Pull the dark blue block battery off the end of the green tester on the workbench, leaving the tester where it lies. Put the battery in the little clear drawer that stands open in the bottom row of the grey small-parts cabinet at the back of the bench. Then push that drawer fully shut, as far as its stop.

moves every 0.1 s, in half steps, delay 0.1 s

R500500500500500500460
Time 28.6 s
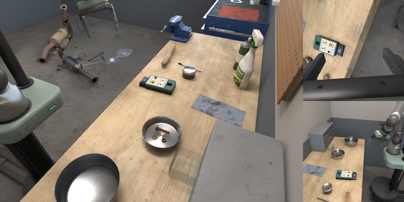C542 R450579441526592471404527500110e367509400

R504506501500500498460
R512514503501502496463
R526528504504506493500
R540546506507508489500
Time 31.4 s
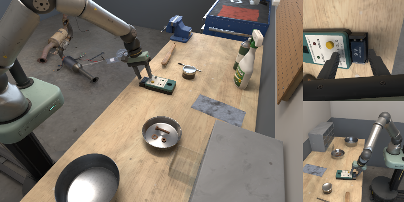C542 R492642448531594487413534535054e415537407

R500522500
R500522500
R502524499
R504522499501500502493
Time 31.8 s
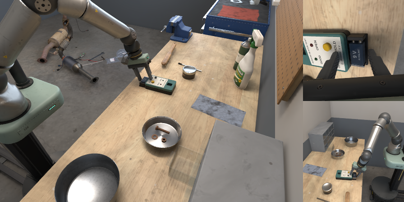C542 R492643448534593487414536535055e415537409

R505520497500500506500
R502522499502500509493
R503522497
R500524498502500507494
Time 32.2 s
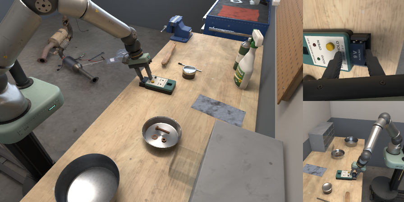C542 R493642448534593487414536536043e416537408

hold
R500522498
hold
R500522498501500504504
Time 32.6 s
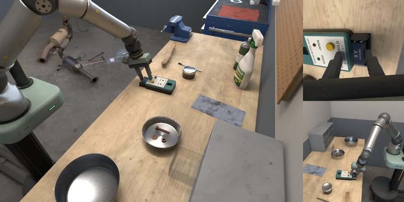C542 R494642448533594487413535536042e416537408

hold
hold
R500520500504500509509
R498520501505500514500
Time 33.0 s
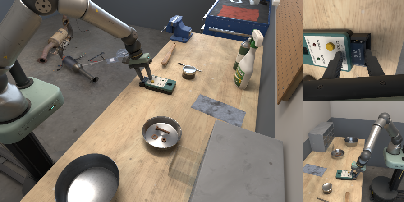C542 R493642448532594488413534536042e416538407

R500520502503500511500
hold
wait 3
R500522500503500505506
hold
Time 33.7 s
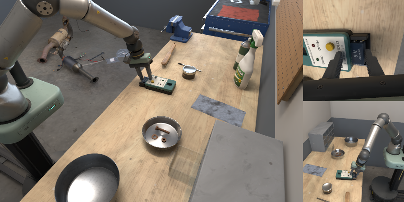C542 R493642448529595489412531536042e417538406

hold
R500522500500500506500
R500522500503500511506
R498520500506500516500
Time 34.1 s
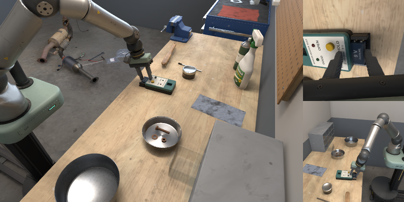C542 R493642448527596489411529536041e418539406

R498520500508500518506
R498520500507500520506
R500520500507500520500
R500520500507500520506
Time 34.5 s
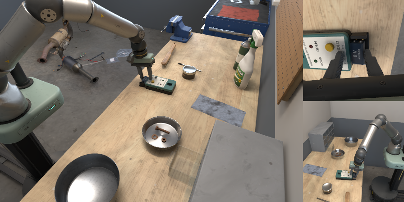C542 R493641448515599494409517537039e421542402

R500520500508500518506
R500520500508500518506
R500520500506500516506
R500520500505502514506
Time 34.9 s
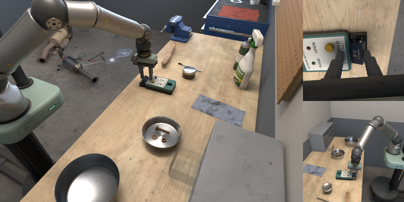C542 R493640448504600499407504537037e425546399

R500520500505502514500
R502522499505500512506
R502522499504500509506
R500520500504500509506
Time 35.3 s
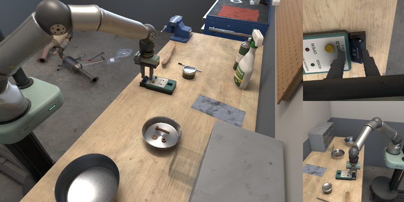C542 R494640448498600502408497538031e427549398

R500522498502500509506
R500522498502500507506
R500522498502500507506
R500522498502500507506
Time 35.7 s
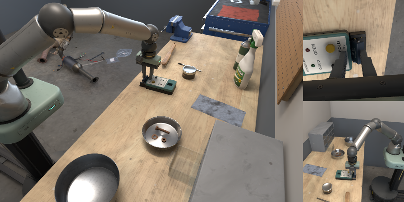C542 R495640447494600503408493538023e428551397

R500522498500500506500
R500522498502500507500
R500522498502500507500
hold
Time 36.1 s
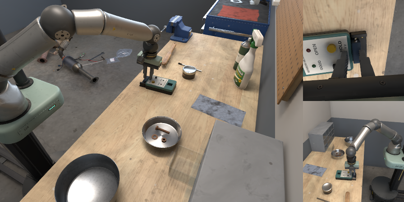C542 R495640447491600504408490538020e429553397

hold
R500510500500500502500
R500496500500500500500
R500478500500496500500
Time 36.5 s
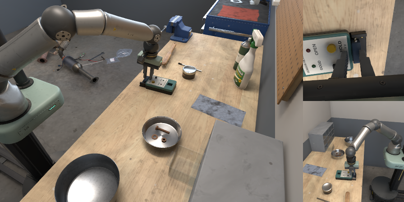C542 R495640447491600504408490538021e429552397

R498464500502488500540
R498472501504468499540
R496488501509448498533
R494498500508438500500
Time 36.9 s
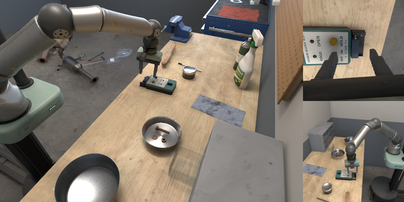C542 R494634447491599506402490515063e428551395

R496500499508434500500
R496500501511432499500e510516476
R494498500511432499500
R494500500509432498500
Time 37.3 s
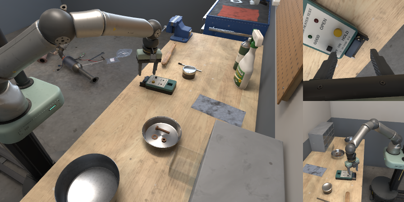C542 R493634447488599507407491463063e430554390

R495500503509432498500
R496500499511432499500
R496500499510434500500
R496500501508442500500
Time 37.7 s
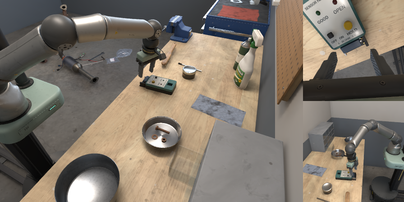C542 R492633447485599507438497422063e432557388

R495500503506454500500
R498500500504468499500
R498500500502480499500
hold
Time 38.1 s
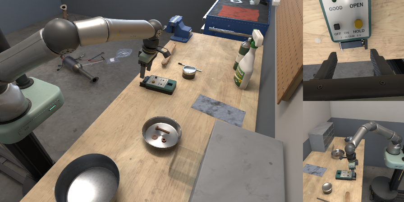C542 R491633448484598507461500408063e432559387

R500500500500498500500
hold
hold
R502510500
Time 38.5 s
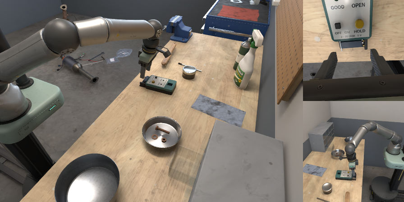C542 R491633448484598507462500407063e432559387

R504520499
R504530499
R502534499
R502528500
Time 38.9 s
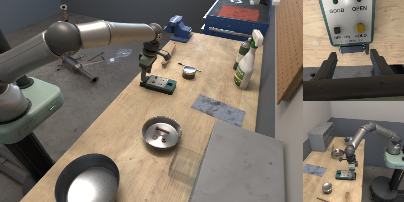C542 R492639447484598507462500408063e434561387

R502518500
R500508500
hold
hold
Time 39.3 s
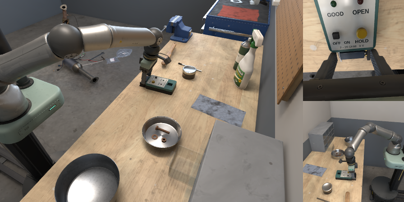C542 R492642447484598507462500408063e434562387

R500500500500500500497
R500500500500500500497
R500500500500500500497
hold
R500500500500500500497
